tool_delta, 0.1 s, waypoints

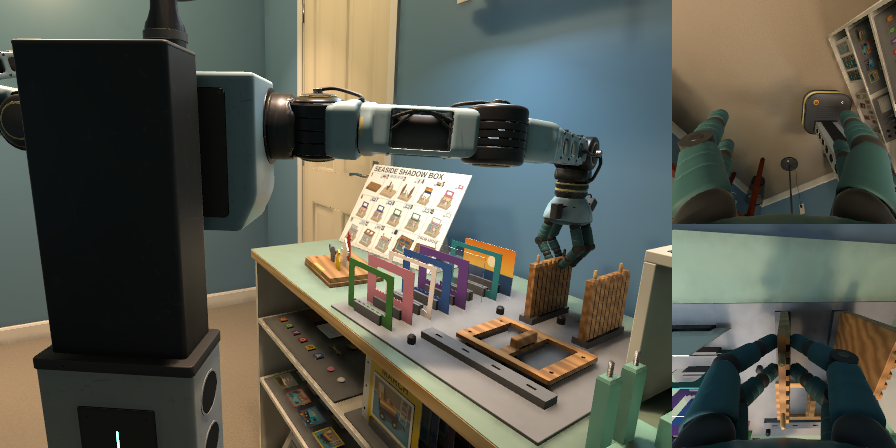R 477 257 863, 0 100 -1, 53 -1 -85, 9, tips 19 -12 131, 19 13 131, -19 13 131, -19 -12 131. L -661 70 1076, 0 100 0, 100 0 -8, 112, tips 19 66 131, 19 -66 131, -19 -66 131, -19 66 131. Base. Camera 1203, 0 21 98, 100 -2 0

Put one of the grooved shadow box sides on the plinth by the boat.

R500499499500501500491t500512495i500482492m500484493r500515493 L500500500500500500500 B500500499
